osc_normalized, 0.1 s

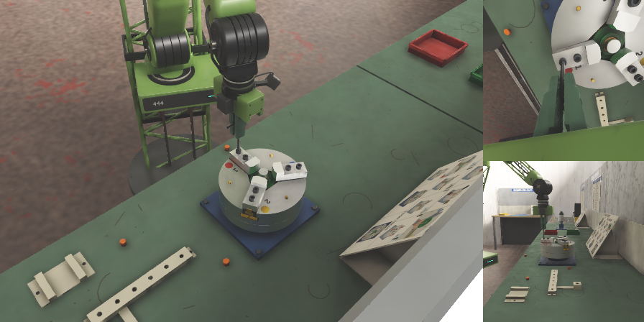R 709 82 186, 0 0 -100, 91 42 0, 5. Base. Camera 1393 -103 838, -67 19 -72, 25 97 2

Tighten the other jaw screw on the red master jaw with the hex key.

[-0.006, 0.002, 0.000, -0.001, -0.003, -0.246, 1.00, 0.000, 0.000, 0.000]
